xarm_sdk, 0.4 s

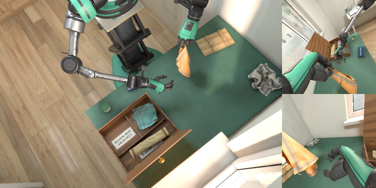R 527 -36 956, -11 81 -58, 99 14 1, 30, tips 15 24 125, 24 69 125, 6 70 125, -10 40 66, -21 39 59. L 487 93 1158, 6 -10 -99, -42 90 -11, 0, tips 14 -43 123, 24 -52 124, 6 -54 125, -10 -43 56, -22 -42 51. Base. Camera 951 -352 2203, -34 11 -93, 59 80 -12
right.set_servo_cartesian([526.5, -35.8, 956.0, 179.1, -54.6, 99.0])
right.set_gripper_position(269)
right.move_thumb(14.7, 24.2, 124.5)
right.move_index(23.7, 69.2, 125.4)
right.move_middle(6.2, 69.8, 124.9)
right.move_ring(-9.8, 40.1, 66.2)
right.move_little(-21.0, 38.6, 59.3)
left.set_servo_cartesian([487.1, 92.7, 1158.1, -173.5, 0.5, -155.1])
left.set_gripper_position(0)
left.move_thumb(14.2, -43.4, 122.7)
left.move_index(23.7, -52.2, 124.5)
left.move_middle(6.0, -54.0, 124.7)
left.move_ring(-10.1, -43.3, 55.8)
left.move_little(-21.9, -41.9, 50.7)
base.move(0.0, 0.0, 0.0)

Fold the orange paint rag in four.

right.set_servo_cartesian([516.1, -29.3, 957.4, 178.4, -54.6, 93.6])
right.set_gripper_position(271)
right.move_thumb(14.7, 24.3, 124.5)
right.move_index(23.2, 69.3, 124.8)
right.move_middle(6.3, 70.4, 124.9)
right.move_ring(-9.9, 40.3, 65.6)
right.move_little(-20.7, 38.6, 59.3)
left.set_servo_cartesian([490.9, 93.7, 1157.6, -172.7, 0.6, -141.0])
left.move_thumb(16.8, -57.5, 116.9)
left.move_index(21.6, -44.4, 121.2)
left.move_middle(5.4, -46.3, 120.9)
left.move_ring(-10.2, -43.6, 55.6)
left.move_little(-21.2, -41.1, 51.3)
base.move(0.1, 0.0, 0.0)
